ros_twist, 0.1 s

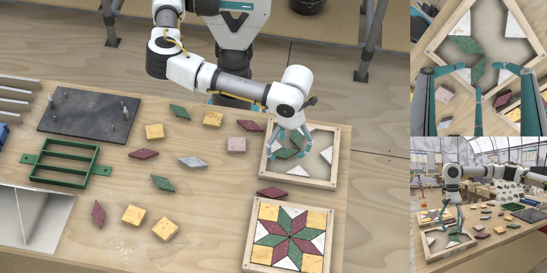R 497 195 46, 0 0 -100, 98 21 0, 76, tips 0 -45 200, 38 22 199, -39 22 200. Base. Camera 1548 94 1446, -61 -8 -79, -12 99 -1

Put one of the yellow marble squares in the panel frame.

twist: {linear: {x: -0.022, y: -0.212, z: 0.047}, angular: {x: 0.04, y: 0.00, z: -0.23}}
gripper: {position: 0.076}
thumb: {thumb_x: 0.000, thumb_y: 0.000, thumb_z: 0.000}
index: {index_x: 0.000, index_y: 0.000, index_z: 0.000}
middle: {middle_x: 0.000, middle_y: 0.000, middle_z: 0.000}
cmd_vel: {linear: {x: 0.000, y: 0.000}, angular: {z: 0.00}}
